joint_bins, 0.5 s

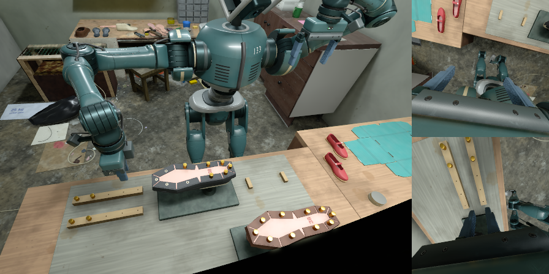R joints 119 74 -115 98 -82 91 -68, 430 -428 1041, 1 0 -100, -100 1 -1, 22. L joints 152 51 -99 120 -36 104 -107, 245 187 1261, 0 0 -100, 0 -100 0, 110. Torso joints 421. Base. Camera 775 -298 1541, -65 20 -73, 22 97 7

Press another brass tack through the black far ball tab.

101 144 124 83 118 103 69 52 128 128 128 128 128 128 128 255 128 128 128 128
